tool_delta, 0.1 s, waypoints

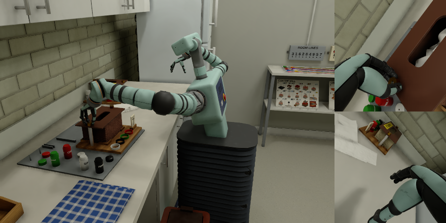R 75 447 1845, 0 100 0, -95 0 30, 81, tips 13 -10 103, 18 89 104, 3 90 105. L -360 499 1089, 1 100 -1, 90 -2 -43, 12, tips 17 -29 104, 20 -52 105, 5 -54 105. Base. Camera 640, 0 38 93, 100 1 0

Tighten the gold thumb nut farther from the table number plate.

R500500500500500500500t500500500 L498498499502500568488t497485494i498510497m500506498 B500500500
